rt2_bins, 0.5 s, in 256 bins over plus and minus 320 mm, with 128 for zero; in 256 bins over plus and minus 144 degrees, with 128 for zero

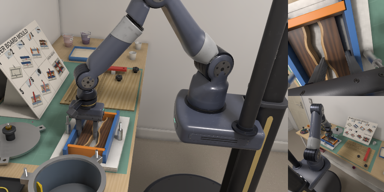R 485 185 840, 0 0 -100, 100 -2 0, 44. Base. Camera 277 1021 1501, 2 -86 -50, -99 -7 8

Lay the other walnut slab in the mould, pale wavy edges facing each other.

0 128 128 132 128 128 128 118 128 128 128
